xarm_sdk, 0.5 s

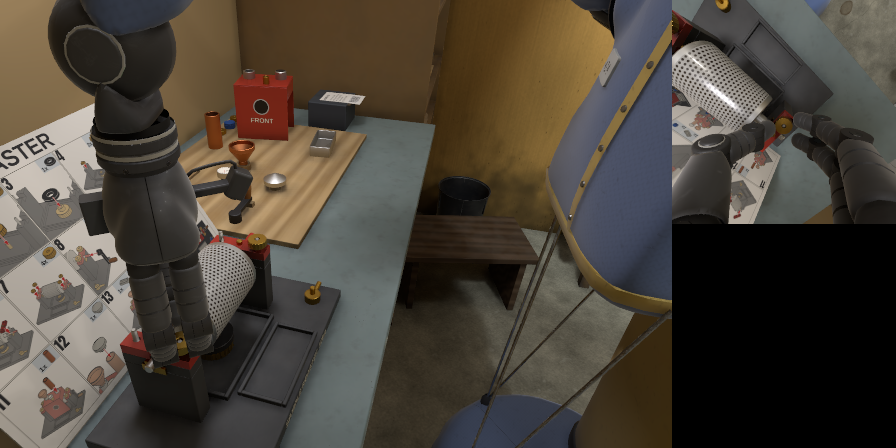R 622 376 958, 0 0 -100, -56 83 0, 21, tips 0 -23 176, 15 21 178, -15 21 178. Camera 420 673 1293, 13 -83 -55, -98 -18 3
arm.set_servo_cartesian([622.4, 375.6, 957.7, -179.7, 0.1, -146.1])
arm.set_gripper_position(119)
arm.move_thumb(0.0, -22.7, 176.4)
arm.move_index(15.2, 21.1, 177.6)
arm.move_middle(-15.2, 21.3, 177.8)

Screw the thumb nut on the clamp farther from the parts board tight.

arm.set_servo_cartesian([624.1, 377.2, 958.2, -179.9, 0.0, -89.1])
arm.set_gripper_position(121)
arm.move_thumb(0.0, -22.6, 176.1)
arm.move_index(15.2, 21.5, 177.6)
arm.move_middle(-15.2, 22.1, 178.1)
